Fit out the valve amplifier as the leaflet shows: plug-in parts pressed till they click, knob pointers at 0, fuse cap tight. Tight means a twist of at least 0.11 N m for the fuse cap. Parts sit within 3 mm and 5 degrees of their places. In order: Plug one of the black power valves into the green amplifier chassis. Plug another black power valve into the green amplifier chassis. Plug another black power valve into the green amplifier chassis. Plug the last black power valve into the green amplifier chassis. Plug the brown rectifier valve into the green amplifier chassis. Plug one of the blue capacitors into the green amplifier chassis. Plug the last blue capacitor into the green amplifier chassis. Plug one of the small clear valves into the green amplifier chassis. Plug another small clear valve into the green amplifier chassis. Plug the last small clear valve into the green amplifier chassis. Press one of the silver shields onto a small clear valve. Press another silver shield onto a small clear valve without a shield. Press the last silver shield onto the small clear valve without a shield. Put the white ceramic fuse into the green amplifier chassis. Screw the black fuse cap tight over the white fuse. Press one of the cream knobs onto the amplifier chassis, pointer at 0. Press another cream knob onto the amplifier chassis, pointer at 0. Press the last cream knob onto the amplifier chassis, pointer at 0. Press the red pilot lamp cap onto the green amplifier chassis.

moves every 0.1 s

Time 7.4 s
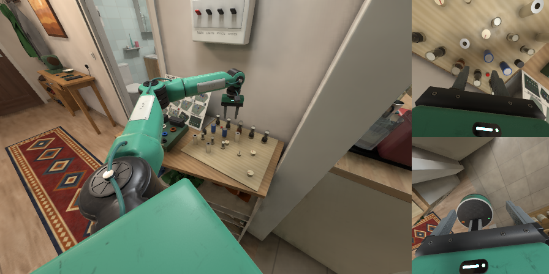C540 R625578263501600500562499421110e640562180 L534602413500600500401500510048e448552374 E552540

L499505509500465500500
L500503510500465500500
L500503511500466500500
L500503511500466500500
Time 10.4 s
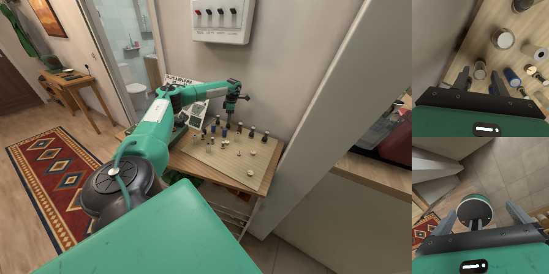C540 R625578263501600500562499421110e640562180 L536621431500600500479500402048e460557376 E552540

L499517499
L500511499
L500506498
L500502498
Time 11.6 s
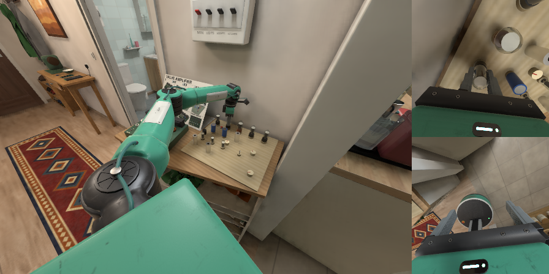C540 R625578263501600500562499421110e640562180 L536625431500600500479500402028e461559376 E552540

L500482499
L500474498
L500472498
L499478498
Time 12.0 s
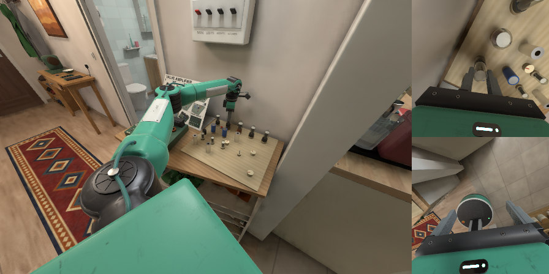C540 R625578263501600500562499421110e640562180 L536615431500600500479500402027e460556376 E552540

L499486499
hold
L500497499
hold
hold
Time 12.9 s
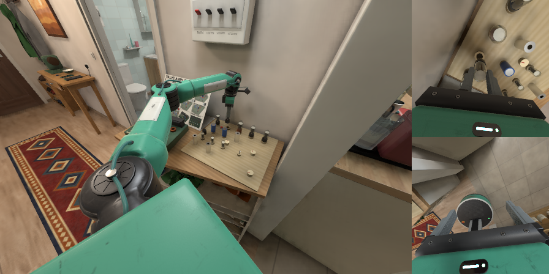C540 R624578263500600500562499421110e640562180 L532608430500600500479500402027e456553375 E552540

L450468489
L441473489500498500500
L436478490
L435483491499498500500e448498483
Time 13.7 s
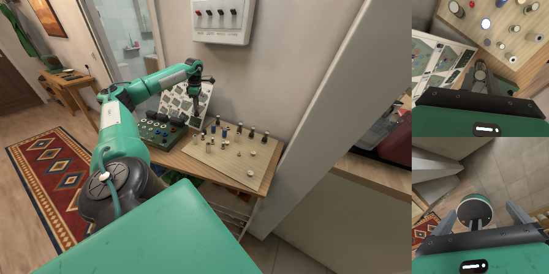C540 R625579263500600500562499421110e640562180 L482593425500600500484500401027e414554362 E552540

L433496500500497500500
L433498501500497500500
L432499503500497501500
L433499505500497501500
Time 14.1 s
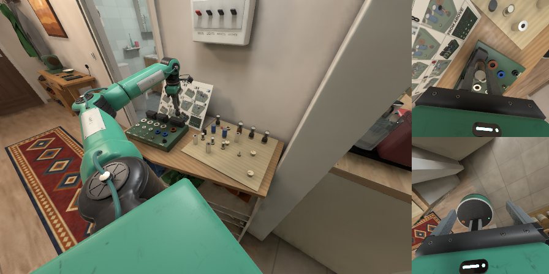C540 R625579263501600500562499421110e640562180 L454592426501600500489500401027e399557352 E552540

L434500507e483507483
L434501509500498500500e486507486
L434502511500497500500e490505490
L434502513
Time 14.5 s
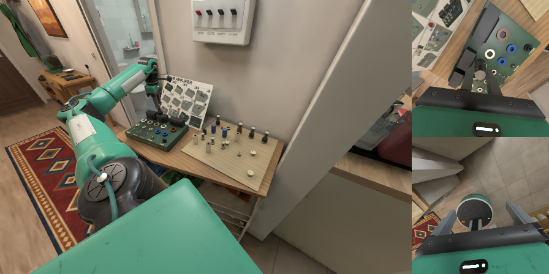C540 R625579263501600500562499421110e640562180 L427593430501600499492499400027e392559346 E552540

L436503514501498501500
L440504515501498501500
L450505514
L462507511
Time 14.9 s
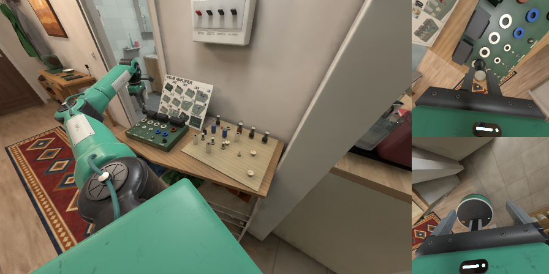C540 R625579263501600500562499421110e641562180 L402595437501600499495499400027e392558346 E552540

L479510506
L493511502
L500507499
hold
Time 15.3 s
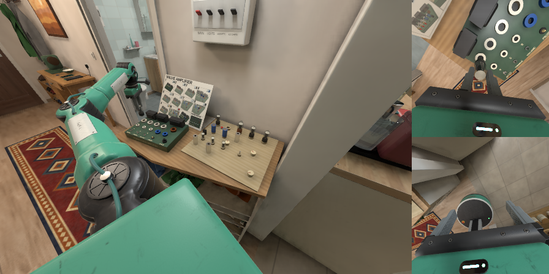C540 R625579263501600500562499421110e640562180 L396600439500600500495500400027e393558346 E552540

hold
hold
L501505498
L501512498
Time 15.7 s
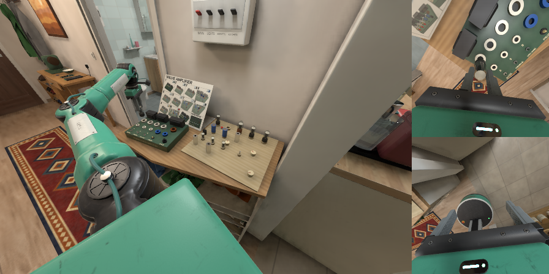C540 R625579263501600500562499421110e640562180 L397602439500600500495500400027e392558346 E552540

L501514498
L501512498e501504500
L500509498
L500507499
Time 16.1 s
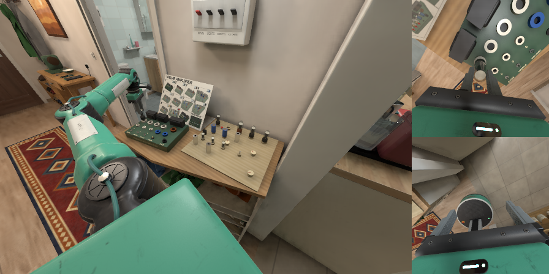C540 R625579263501600500562499421110e640562180 L397607438500600500495500400027e392559345 E552540

L500508499
L500509498
L500510499
L500511499
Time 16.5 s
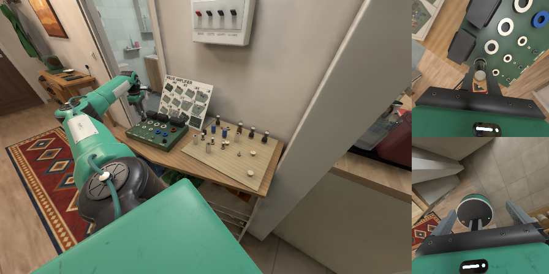C540 R625579263500600500562500421110e640562181 L397610439500600501495501400027e391559346 E552540

hold
hold
L499502499
L499497499
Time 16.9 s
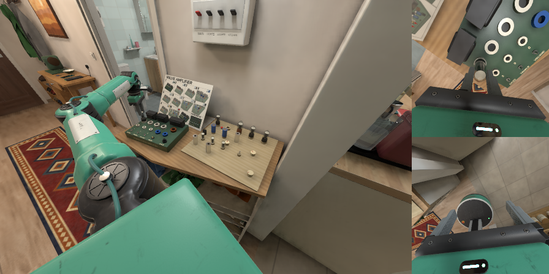C540 R625579263500600500562499421110e640562181 L397610439500600500495500400027e392559346 E552540

hold
L500496498
hold
hold
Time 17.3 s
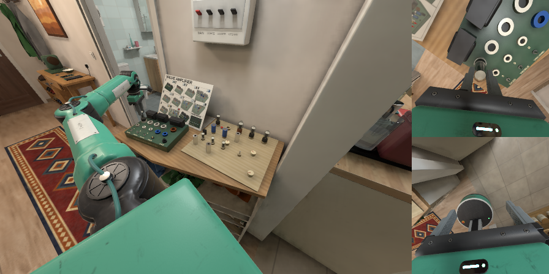C540 R625579263501600500562499421110e641562180 L397610438500600500495500400027e392559345 E552540

L500496498500500500515
L500496498500500500511
hold
hold
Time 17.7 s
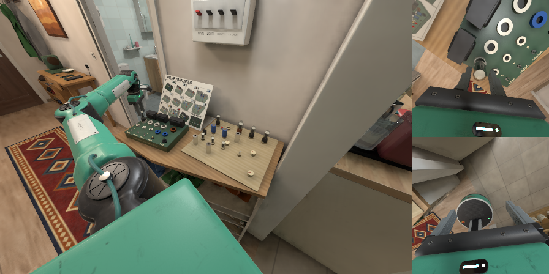C540 R625579263501600500562499421110e640562180 L397609438500600500495500400038e392559345 E552540

L500498499
L500492499
L500483499
L502476498
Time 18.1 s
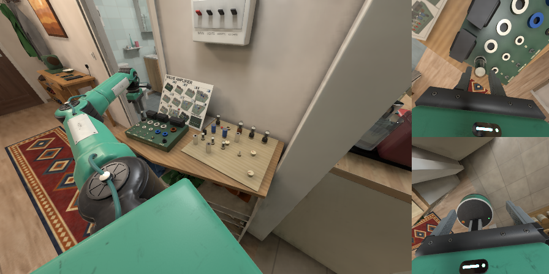C540 R625579263501600500562499421110e640562180 L397605439500600500495500400038e392559345 E552540

L507474497
L522482495
L539492492500501500500
L554498490500503500500e503503502
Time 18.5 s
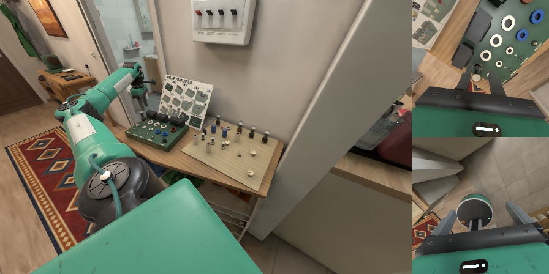C540 R625579263501600500562499421110e640562180 L406599437500600500494500400038e392558345 E552540

L563498489500504500511
L567497488500504500500
L567498487500505500500
L567499487500505499500
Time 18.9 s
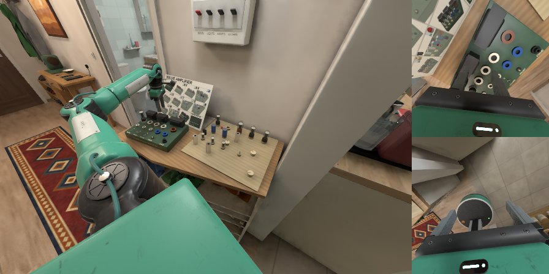C540 R625579263501600500562499421110e640562180 L436599432499600500487500401049e394558348 E552540

L568499488500505499500
L567499488500505499500
L567498488500506499500
L567498488500506499500
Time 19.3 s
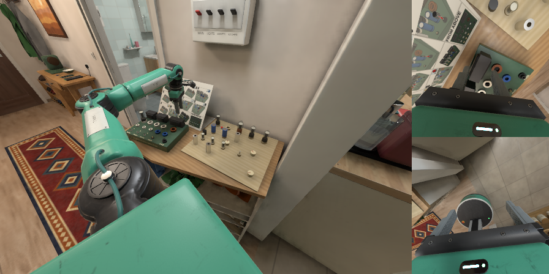C540 R625579263501600500562499421110e640562180 L464599427500600500479500402049e402556355 E552540

L567498487500506500500
L567498487500506500500
L566498488500506499500e539493522
L566499488500506499500e542490521
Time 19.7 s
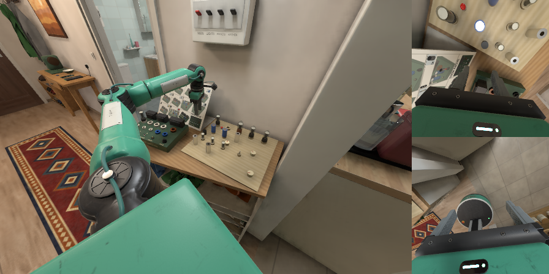C540 R625579263501600500562499421110e640563180 L491599422500600500471500404049e416555364 E552540

L566499488500506500500e544492520
L567500487500506500500e548495519
L566501487500505500500e550496517
L566501487500505499500e553495515
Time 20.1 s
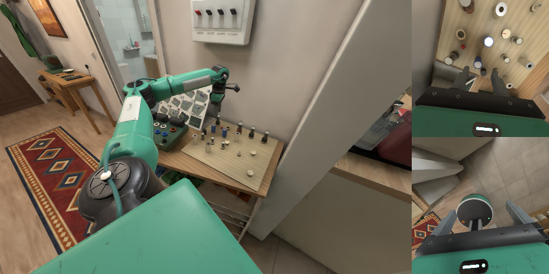C540 R625579263501600500562499421110e640562180 L519600418499600500463500407049e435551371 E552540

L566501488500505499500
L566503487500505499500
L566504487500505500500
L566505487501504500500
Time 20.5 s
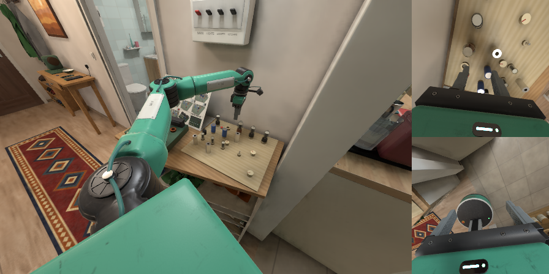C540 R625579263501600500562499421110e640562180 L547601413499600499457499410049e458550375 E552540

L564506488501503499500
L555509489501502499500
L543510491
L525511495
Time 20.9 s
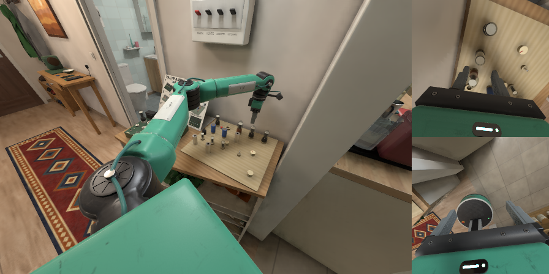C540 R624579263501600500562499421110e639562180 L568606409500600500455500411049e479551374 E552540

L509511498
L500507499
L499502499
L499499499500501500500
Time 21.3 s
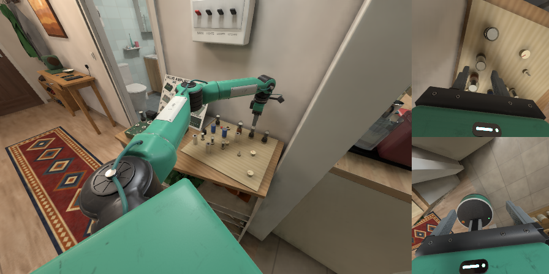C540 R624579263501600500562499421110e640562180 L569609409500600500455500411049e482553374 E552540

hold
L500499499500500500500
hold
L499504498
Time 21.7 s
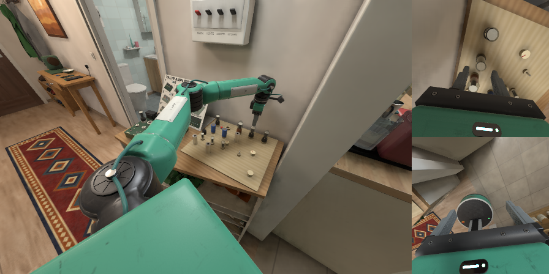C540 R624579263501600500562499421110e640562180 L569609409500600500454500411049e482553374 E552540

L499511498
L499519498
L500525499
L500527499
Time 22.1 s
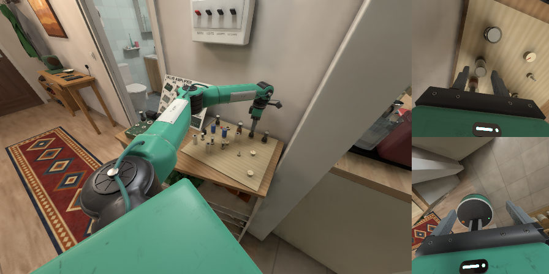C540 R624579263501600500562499421110e640562180 L569618409500600500454500411049e482556374 E552540

L500526499
L499519499
L499512499
L499505499
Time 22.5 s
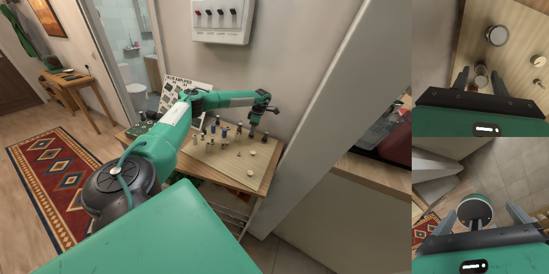C540 R624579263501600500562499421110e640562180 L569625409500600500454500411049e482560374 E552540

L500503499
hold
hold
hold
L499498499500500500460
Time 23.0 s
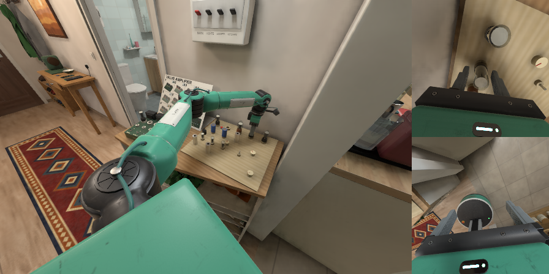C540 R624579263501600500562499421110e640562180 L569626409500600500454500411049e483560374 E552540

L499498499500500500460
L499499499500500500460
hold
L499496498
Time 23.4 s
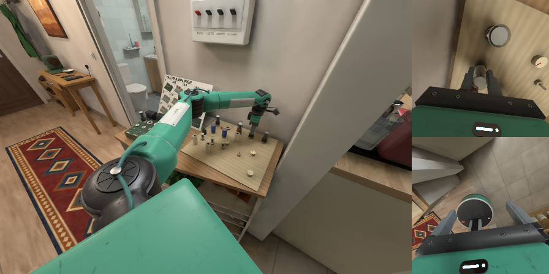C540 R624579263501600500562499421110e640562180 L569626409500600500454500411027e483560374 E552540

L499490498
Re500501500 L500480499e503489500
L500469499
L499460499
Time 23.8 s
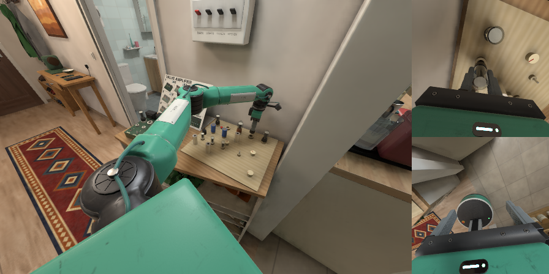C540 R624579263500600500562499421110e640562180 L569617409500600500454500411027e482556374 E552540

L499458498
L499464499
L499475499
L500486499
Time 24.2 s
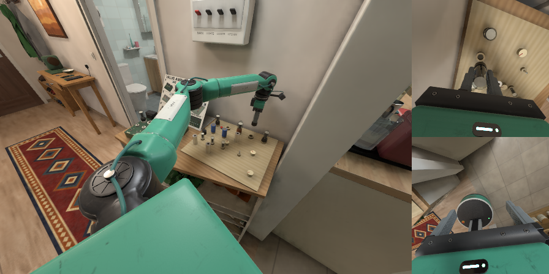C540 R624579263501600500562499421110e640562180 L569604409500600500454500411027e482550374 E552540

L500494499
hold
L499498499
hold
hold
hold
L499499499
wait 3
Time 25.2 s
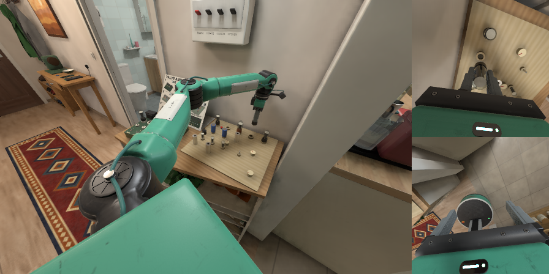C540 R624579263501600500562499421110e640562180 L569603409500600500454500411027e482550374 E552540

L494493499
L486487500
L470483503
L453484506500499500500
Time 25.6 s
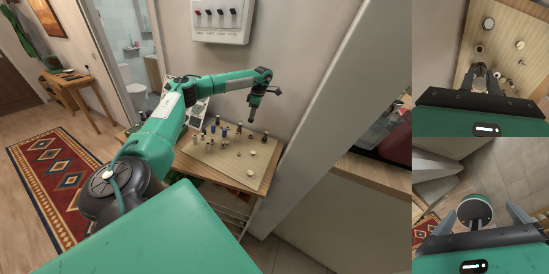C540 R624579263500600500562500421110e639562180 L561599410500600500454500411027e476549375 E552540

L440487508
L435491508499498500500
L433496508499498500500
L433498509500498500500
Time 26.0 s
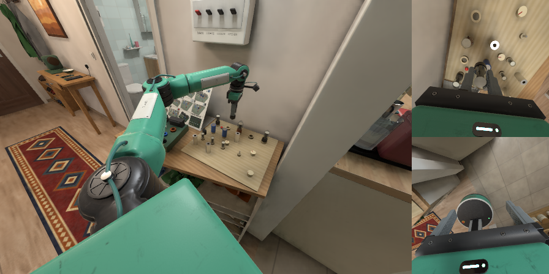C540 R625579263500600500562499421110e640562180 L534596414501600500457500410027e452549375 E552540

L432499509500498501500
L432498508500498501500
L432498508500498500500
L433498508500498500500
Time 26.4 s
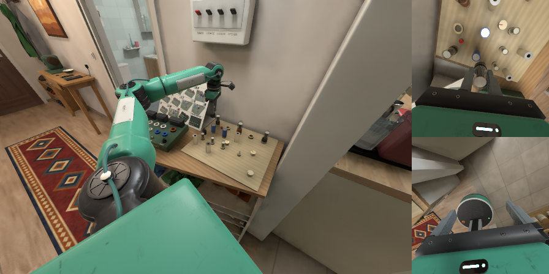C540 R625579263500600500562499421110e640562180 L506596418501600500459501409027e429552370 E552540

L433499508500497500500
L433499508500497501500
L432499508
L433499508500498500500
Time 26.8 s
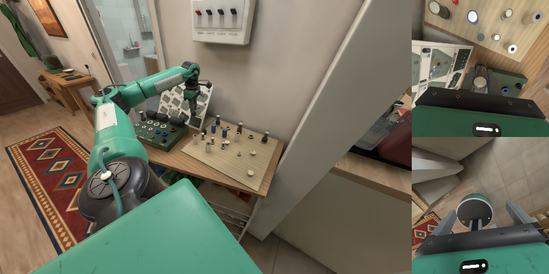C540 R625579263500600500562499421110e640562180 L478596422500600500462500407027e411555361 E552540

L433500508500497500500
L433501508
L433501508500498501500
Re499500501 L433501508500498501500e479507482
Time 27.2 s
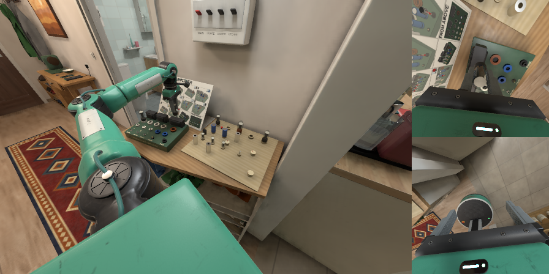C540 R625579263501600500562499421110e640562180 L450597426500600500466500406027e398557352 E552540

L433502508500498500500e482508483
L433503508501498500500
L434505508
L437506507500498501500
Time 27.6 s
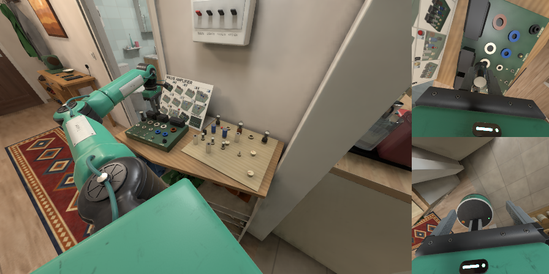C540 R625579263501600500562499421110e640562180 L423600431501600500468500405027e391560345 E552540

L448507506
L461509504
L479511502
L492511500
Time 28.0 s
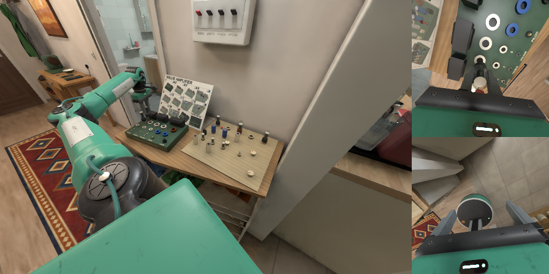C540 R625579263501600500562499421110e641562180 L409604433500600499469499405027e389560342 E552540

L499507499e501505500
Le501503501
hold
hold
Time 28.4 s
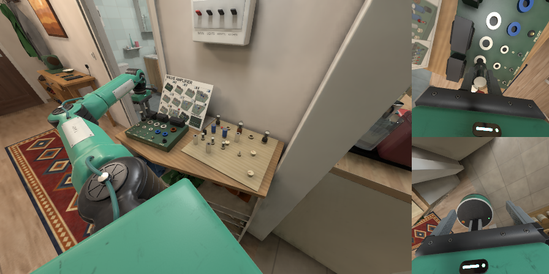C540 R625579263501600500562499421110e640562180 L409606433500600500469500405027e389560342 E552540

hold
hold
L501498499
hold
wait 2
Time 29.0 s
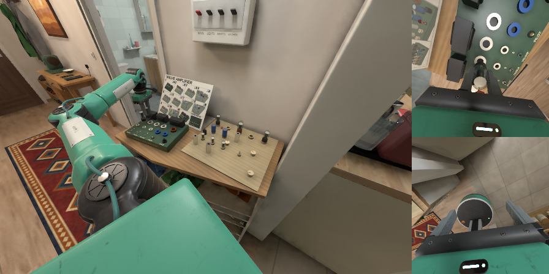C540 R625579263501600500562499421110e640562180 L409605433500600499469500405027e389560342 E552540

L500506498501500500500
L501512499
L500514499
L500512499
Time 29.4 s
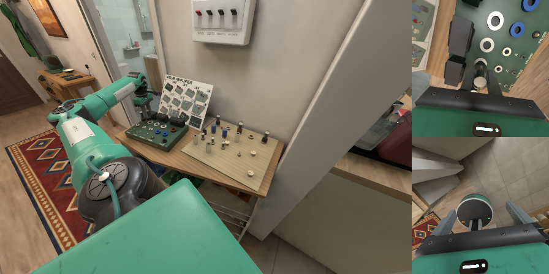C540 R625579263501600500562499421110e640562180 L409611433500600500469500405027e388560342 E552540

L500510498
L500508498
L500508499
L500509499
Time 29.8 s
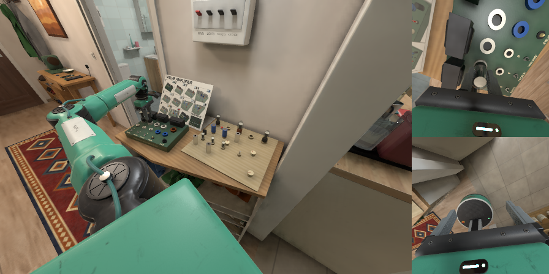C540 R625579263501600500562499421110e640562181 L409614433500600500469500405027e388560341 E552540

L500510499
L500511499
L500509499
hold
L500508499
hold
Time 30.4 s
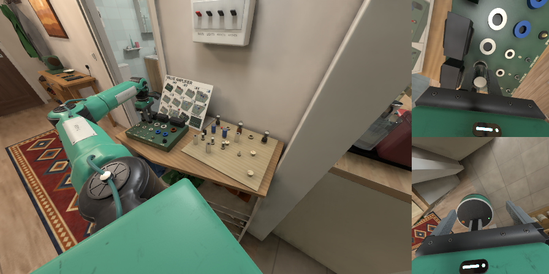C540 R625579263500600500562500421110e640562181 L409616434500600501469501405027e388560343 E552540

L500507499
L500503499
L500498499
L500497499
hold
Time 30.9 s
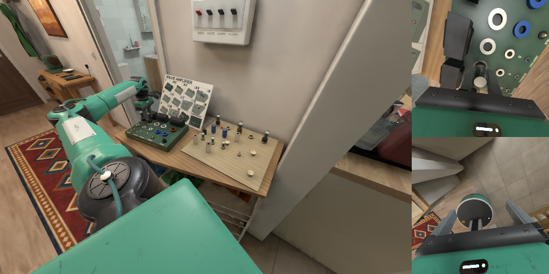C540 R625579263501600500562499421110e640562181 L409615433500600500469500405027e388560341 E552540

hold
hold
L500497499501500500515
L500497499501500500510
hold
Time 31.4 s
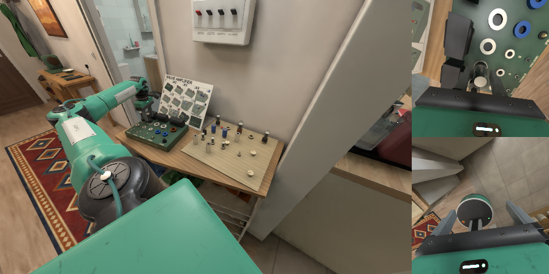C540 R625579263501600500562499421110e640562180 L409615433500600500469500405041e388560341 E552540

hold
L500498498
L500491498e502503503
L500481498e502503503
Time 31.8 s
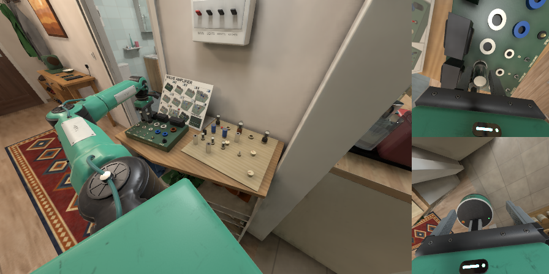C540 R625579263501600500562499421110e640562180 L409614433500600500469500405037e388560341 E552540

L500468499e503499504
L500459498e505499507
L506463497e505499506
L514475496
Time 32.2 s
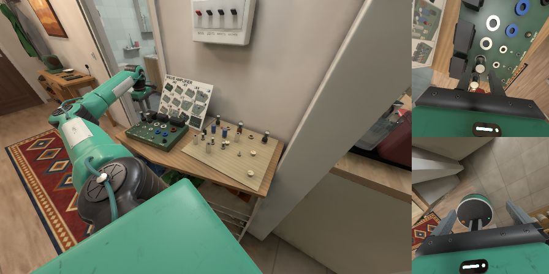C540 R625579263501600500562499421110e640562180 L410600433500600501469501405037e389560342 E552540

L531488493499501500500
L548495489499502500500
L561498487500503500500
L566498486500503500511
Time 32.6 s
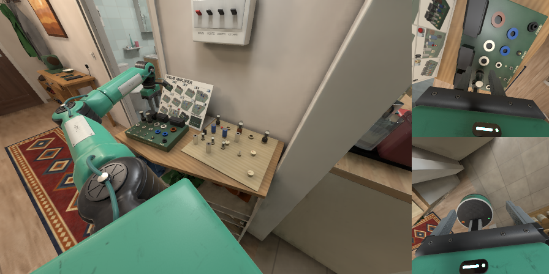C540 R625579263501600500562499421110e640562180 L428597429500600500467500406037e391559344 E552540

L567499486500503500500
L567499486500503499500
L567499486500503499500
L567498485500503499500
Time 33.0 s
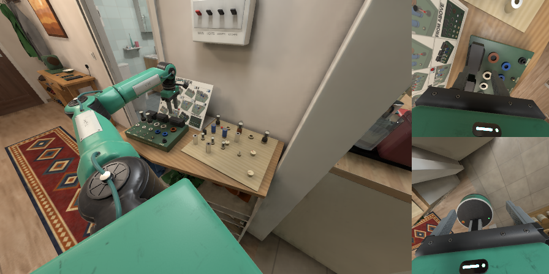C540 R625579263501600500562499421110e640562180 L456597424500600500463500407048e398557351 E552540

L567498485500504500500
L567498486500504500500
L567499486500504499500
Re501500501 L567498486500504499500e539491523
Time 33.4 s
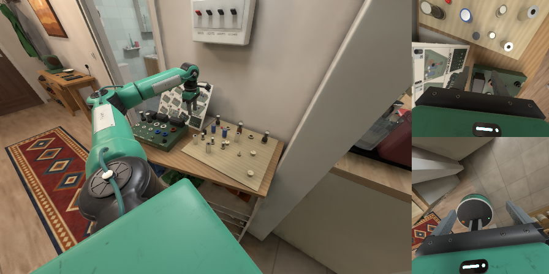C540 R625579263501600500562499421110e640562180 L484597418500600501458500409048e410555361 E552540

L566498485500504499500
L566497486500504500500
L566500485500504500500
L567500486500504499500
